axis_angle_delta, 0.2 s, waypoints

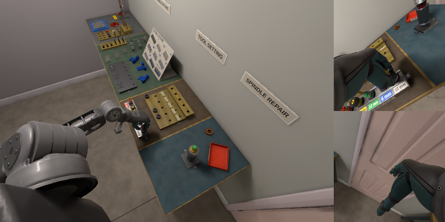R 344 -400 484, 0 0 -100, 100 0 0, 96, tips 15 -12 123, 21 106 124, 4 106 125, -13 107 122. L 246 461 68, -1 1 -100, -100 6 1, 17, tips 15 -31 124, 23 -65 126, 6 -60 125, -10 -41 58. Base. Head 63 56. Camera 192 64 782, 25 50 -83, 89 -45 0

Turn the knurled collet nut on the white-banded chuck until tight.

right position: 0.0 0.0 0.1; rotation: -0.90 -0.43 0.07 0.1
left position: 0.1 -0.2 0.0; rotation: -0.02 0.01 -1.00 29.0; gripper: 0.2; thumb: 0.2 -1.7 -0.5; index: -0.1 0.9 -0.3; middle: 0.1 0.5 -0.2; ring: 0.0 -0.1 -0.2
base: 0.0 0.0 0.0
